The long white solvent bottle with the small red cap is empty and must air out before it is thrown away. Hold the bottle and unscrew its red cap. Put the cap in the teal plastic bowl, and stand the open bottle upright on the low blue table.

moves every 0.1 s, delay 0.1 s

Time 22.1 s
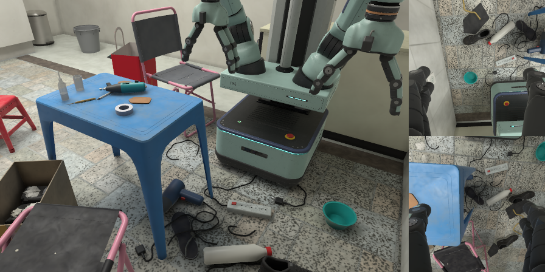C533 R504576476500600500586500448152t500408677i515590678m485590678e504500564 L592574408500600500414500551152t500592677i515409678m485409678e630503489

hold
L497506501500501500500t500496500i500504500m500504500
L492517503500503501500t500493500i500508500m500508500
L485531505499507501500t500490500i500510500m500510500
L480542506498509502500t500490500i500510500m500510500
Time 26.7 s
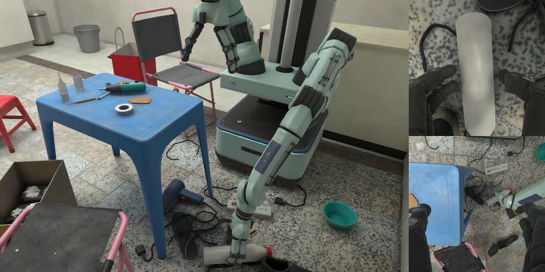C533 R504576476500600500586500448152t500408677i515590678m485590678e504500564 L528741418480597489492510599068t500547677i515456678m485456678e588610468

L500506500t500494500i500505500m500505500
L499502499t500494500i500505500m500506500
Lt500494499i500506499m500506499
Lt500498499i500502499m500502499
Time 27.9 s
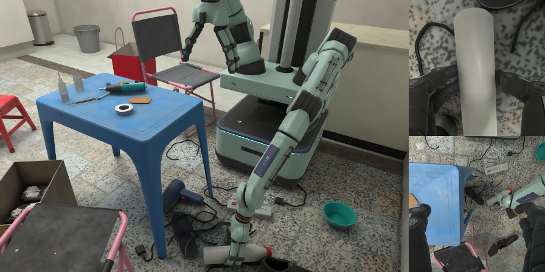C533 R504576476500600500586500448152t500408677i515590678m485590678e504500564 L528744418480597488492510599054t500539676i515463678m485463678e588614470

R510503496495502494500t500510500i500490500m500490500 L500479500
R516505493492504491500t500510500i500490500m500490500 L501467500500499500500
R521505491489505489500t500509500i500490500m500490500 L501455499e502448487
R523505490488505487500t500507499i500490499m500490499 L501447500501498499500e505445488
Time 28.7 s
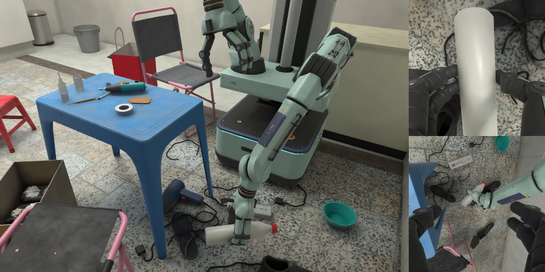C533 R520580468527593475575464444114t500428677i515566678m485566678e499499572 L529711418482598489484508598053t500539676i515463678m485463678e589580463

R524506490489505485500t500508500i500489500m500489500 L508444500504492498500
R523507489489504485500t500508500i500495500m500495500 L510445499504492498500
R523507489489504485500t500508500i500495500m500495500 L511445499504491498500
R523508489489504485500t500509500 L513445499503491497500
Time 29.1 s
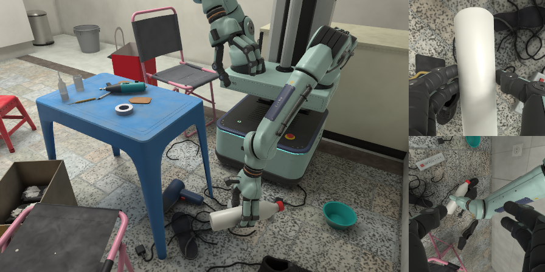C533 R530583463543581460561441447094t500438677i515555678m485555678e494500576 L533688418485598491473505596053t500539676i515463678m485463678e592560464

R524508489490504485500t500501500i500496500m500496500 L514445500503491497500
R523508489490503484500t500512500i500487499m500487499 L516446499503492497500e517463508
R524508489490503484500t500499500i500500501m500500501 L517447499504492498500e519466508
R523508489490503484500t500502500i500503500m500503500 L518447499504491498500e517467510
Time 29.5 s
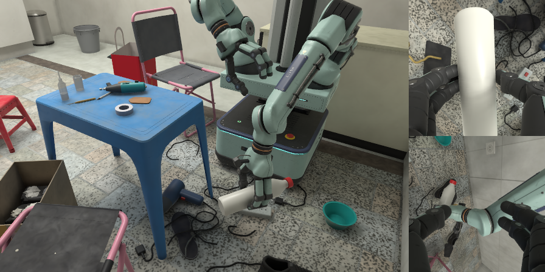C533 R539585459554566448546425452083t500444677i515550678m485550678e485506576 L539668417489599493462503593053t500539676i515463678m485463678e597542468

R524508489490503484500t500499500i500504500m500504500 L519447499503491497500e516468512
R523508489490503484500t500501500i500503500m500503500 L521449499503492497500e516470512
R522507490491502485500 L521453498503493497500e515474511
R519506491492502487500 L519457498503493498500
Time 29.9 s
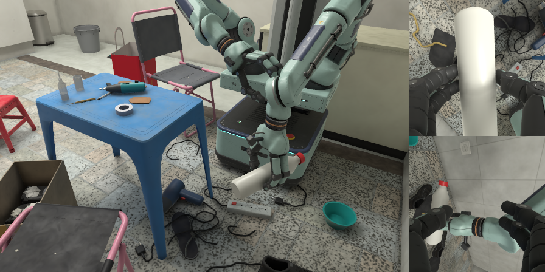C533 R550588453565543437523410463082t500446677i515552678m485552678e470523571 L548644417492600496450500587053t500539676i515463678m485463678e605528473

R518506491493501488500 L517462499502493498500
R517506491493501488500 L517463499502494498500
R517506492493501488500 L516464499502494498500
R517506492493501488500 L516465499502494498500
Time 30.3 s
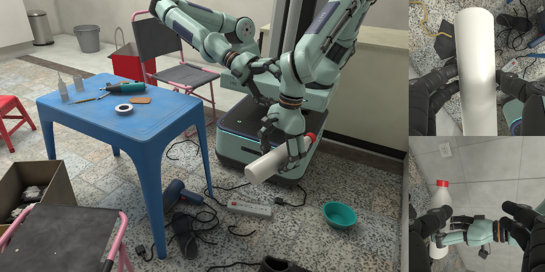C533 R558591449570525433507404472083t500446677i515552678m485552678e458549565 L556628417495600497442499582053t500539676i515463678m485463678e611519477

R517505492494501489500 L517464499502494497500
R516506492494501489500 L518462499502494497500
R515505493494500489500 L518459499502493498500
R512505494495500491500 L520457499502493497500
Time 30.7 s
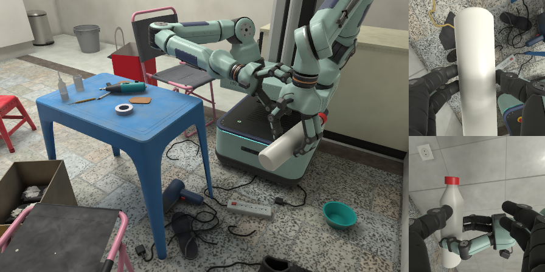C533 R565592446572508431491402480083t500446677i515552678m485552678e455577559 L563612417498600499435499576053t500539676i515463678m485463678e615512482

R508503496497501494500 L519459499501493497500
L514469499501495498500
R501500500 L509481500501497499500
L504492500
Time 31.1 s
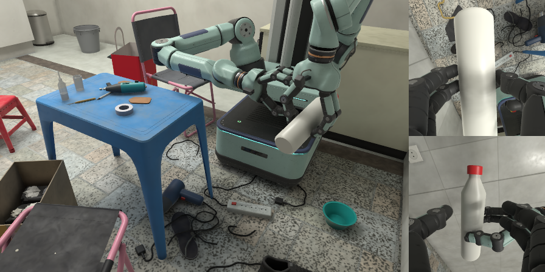C533 R568593444572500430484403484083t500446677i515552678m485552678e457594557 L570597416500600501429500570053t500539676i515463678m485463678e619507486

hold
hold
hold
R507500493t500501500i500499500m500499500
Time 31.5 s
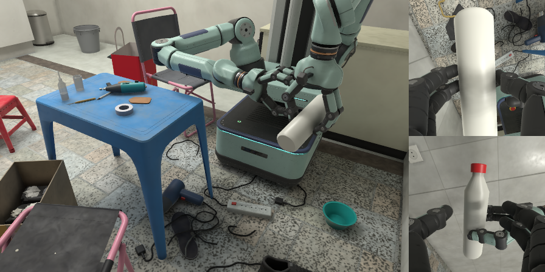C533 R568593444572500430484403484083t500446677i515552678m485552678e457594557 L570596416501600501428500570053t500539676i515463678m485463678e620507486

R514500485t500504500i500496500m500496500
R522499478501501500500t500505500i500495500m500495500
R525498475t500505500i500495500m500495500
R523499476501501499500t500505500i500495500m500495500
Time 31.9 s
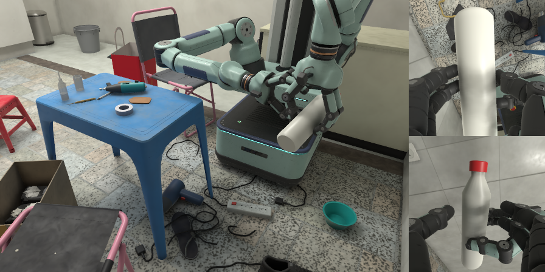C533 R574593438571500430484403483076t500450677i515549678m485549678e461594551 L570596416501600501428500570053t500539676i515463678m485463678e619507486

R517500481t500505500i500495500m500495500
R511499487t500505500i500495500m500495500
R507499492t500505500i500495500m500495500
Rt500501500i500495500m500495500
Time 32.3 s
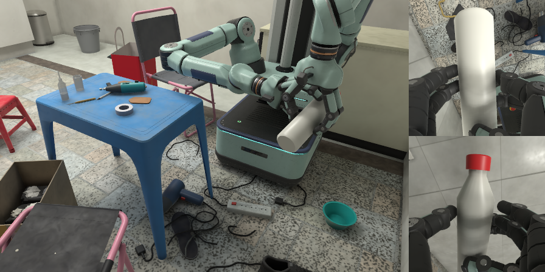C533 R581593431571500430483403482066t500455677i515544678m485544678e468594542 L570596416501600501428500570053t500539676i515463678m485463678e619507486

R501500499t500499500i500494500m500494500
Ri500494500m500494500
Ri500494500m500494500
Ri500494500m500494500
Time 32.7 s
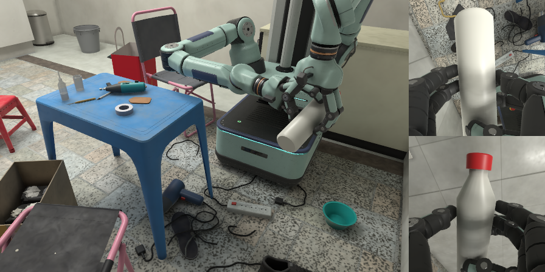C533 R581593430571500429483403483059t500455677i515537679m485537679e469594541 L570596416501600501428500570053t500539676i515463678m485463678e619507486

Ri500494500m500494500
Rt500506499i500495499m500495499
Rt500521496i500487496m500487496
Rt500533491i500478493m500478493
Rt500536488i500475491m500474491 Lt500492499i500506499m500506499
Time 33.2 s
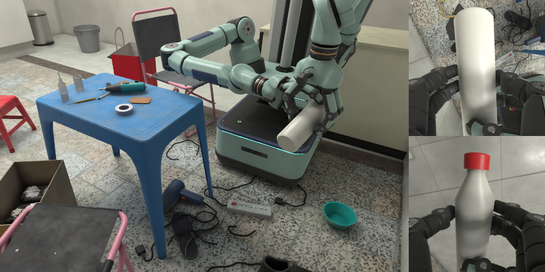C533 R581593430571500429483403483055t500455677i515533678m485533678e469594541 L570596416501600501428500570053t500539676i515463678m485463678e619507486

Rt500536488i500473491m500473491 Lt500499500i500501500m500500501
Rt500536489 L500498500t500501500i500499500m500499500
hold
Rt500535489 L500492500t500500499i500499500m500499500
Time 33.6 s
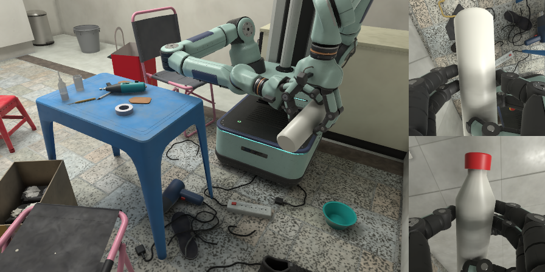C533 R582593430571500429483403483053t500458676i515533678m485533678e469594541 L570596416501600501428500570056t500541677i515462678m485462679e619507486

L500482500t500501500i500499500m500499500
L500467500500501500500t500504500i500495500m500495500
L500455499500503500500t500506500i500493500m500493500
L500451499499513501500m500494500
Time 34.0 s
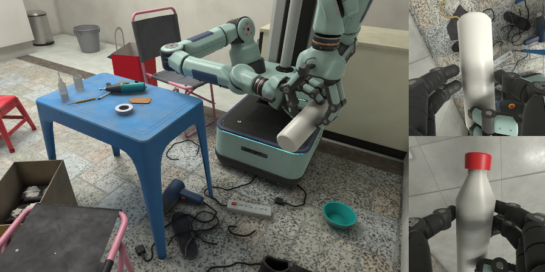C533 R581593430571500429483403483053t500458676i515533678m485533678e469594541 L570589416501600501429500570059t500542677i515460678m485460678e620506488

L499457500497528502500
L500463501496538503500
R500499500502500499500 L500465501495541503500
R500499500504500497500 L501465500494542502500
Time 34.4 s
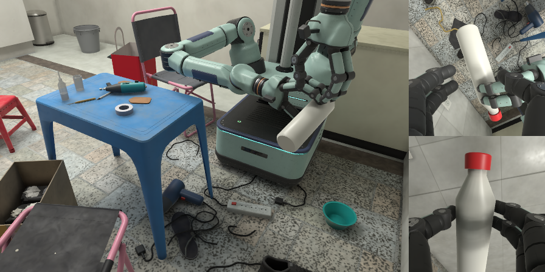C533 R581593430571500429483403483053t500458676i515533678m485533678e469594541 L570570416498600497456501590070t500547676i515455678m485455678e622503491

R500500500506500494500 L500465500493541501500
R500500500508500491500 L501466501493541501500
R500500500510500489500 L504466504493541500500
R500499500512500488500 L508468508492541499500
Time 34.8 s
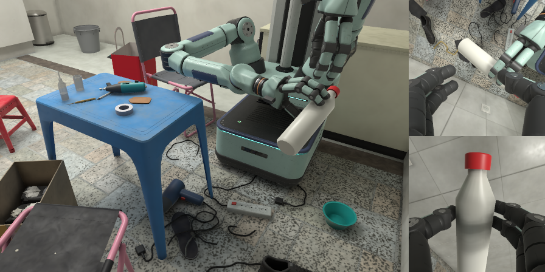C533 R581593430571500429475407474053t500458676i515533678m485533678e469594541 L570556416492599491515510598070t500547676i515455678m485455678e627500494

R500499500513500487500 L514476515491542499500
R500499500513500487500 L520487522490543498500
R500500500513500487500 L523500525489544497500
R500500500513500487500 L523511525489543497500
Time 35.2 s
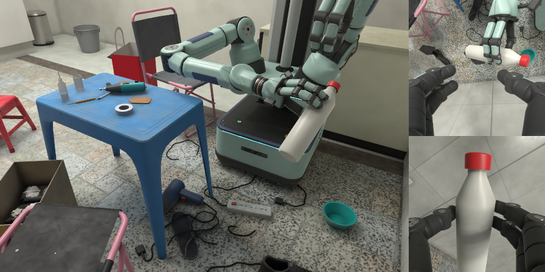C533 R582593430571500430459419458053t500458676i515533678m485533678e469596541 L576546422486598485568521570070t500547676i515455678m485455678e639494502

R500500500513500487500 L523519524488543496500
R500500501513500487500 L522521523487542495500
R500499501513500487500 L521521522487540495500
R501500500513500487500 L519520520488537495500
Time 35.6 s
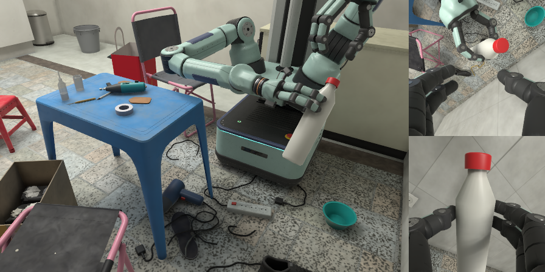C533 R581593429571500430447435446053t500458676i515533678m485533678e469597541 L584551430480596479595524520070t500547676i515455678m485455678e655489516

R501500500512500488500 L515515516491529495500
R500500500510500489500 L509510510494519496500
R499499500507500492500 L504504505497509498500
R500499500504500496500
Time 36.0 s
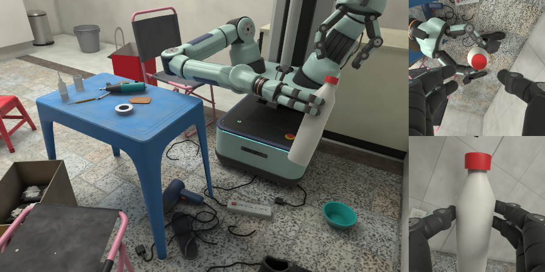C533 R582593430571500430436459435053t500458676i515533678m485533678e469599541 L591559438475593474593516468070t500547676i515455678m485455678e663487526

R500499500 L500500500
R500500500
hold
R500500500500500499500
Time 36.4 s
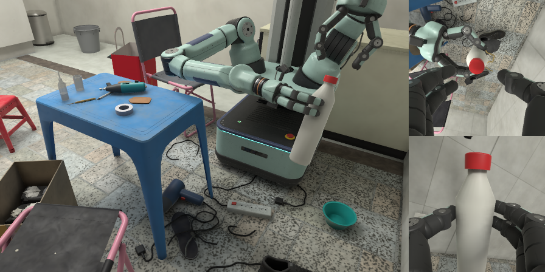C533 R582593430571500430434464434053t500458676i515533678m485533678e469599541 L591559438475593474593515466070t500547676i515455678m485455678e663487526

hold
hold
L499503499497510497500t500497500i500503500m500504500
L498506499494521494500t500493500i500507500m500507500
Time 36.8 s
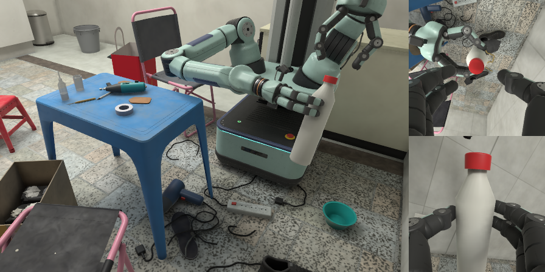C533 R582593430571499430434464434053t500458676i515533678m485533678e470600541 L591559438475593474593515466070t500547676i515455678m485455678e663487526

L496510498492532491500t500490500i500510500m500510500
L495512498490539489500t500498500i500502500m500502500
L495514497489542488500t500500501i500501500m500501500
L496513497488543488500t500498500i500502500m500503500
